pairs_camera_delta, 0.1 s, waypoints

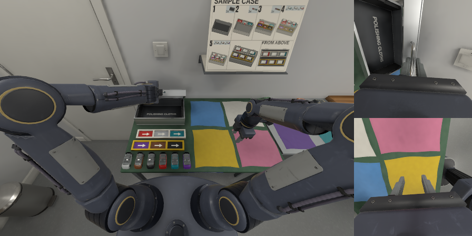R 319 99 637, 0 61 79, 0 79 -61, 46. L -118 -155 687, -1 -26 96, 0 -96 -26, 14. Base. Head 0 52. Camera 705, 0 -61 -79

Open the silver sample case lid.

R: position x=+0 y=+0 z=+0 rotation rx=+0.0 ry=+0.4 rz=+0.5 | L: position x=+0 y=-28 z=+2 rotation rx=-0.2 ry=+0.0 rz=+0.0 grip=-1 | base forward=+0 left=+0 turn_left=+0.0 | head pan=+0.3 tilt=-0.1
